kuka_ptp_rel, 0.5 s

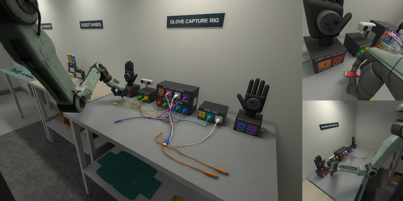R joints -33 22 86 -36 -91 89, 660 235 37, 24 18 -95, 56 -83 -2, 2, tips 22 41 128, 27 71 130, 8 54 76, -13 52 67. Torso joints 605. Base. Camera -71 -559 467, 74 53 -40, 59 -81 1

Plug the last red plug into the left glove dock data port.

PTP_REL {A1 -1.67, A2 14.44, A3 -24.33, A4 -2.65, A5 -11.80, A6 30.65}
GRIP(0.0)
SET_thumb({thumb_x 1.0, thumb_y 3.1, thumb_z -2.9})
SET_index({index_x 1.4, index_y -3.2, index_z -2.8})
